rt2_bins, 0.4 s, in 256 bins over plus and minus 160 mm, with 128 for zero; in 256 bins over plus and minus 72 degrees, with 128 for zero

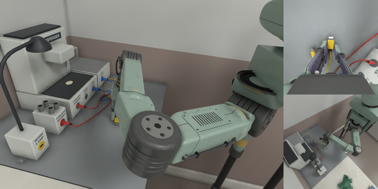R 643 -126 21, 18 4 -98, 95 25 18, 18. Base. Camera 528 458 503, 3 -85 -53, -99 -8 8

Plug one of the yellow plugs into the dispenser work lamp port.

0 132 129 126 124 142 128 236 128 128 128
